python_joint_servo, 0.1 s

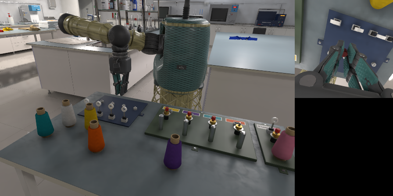R joints 118 60 69 119 104 87 68, 627 -279 133, 0 0 -100, -21 -98 0, 11. Torso joints 526. Camera 1363 -63 455, -90 -12 -43, -14 99 3
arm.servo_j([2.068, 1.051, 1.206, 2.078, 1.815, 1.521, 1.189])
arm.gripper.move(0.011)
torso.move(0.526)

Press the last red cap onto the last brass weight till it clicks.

arm.servo_j([2.077, 0.953, 1.233, 2.056, 1.863, 1.513, 1.257])
arm.gripper.move(0.000)
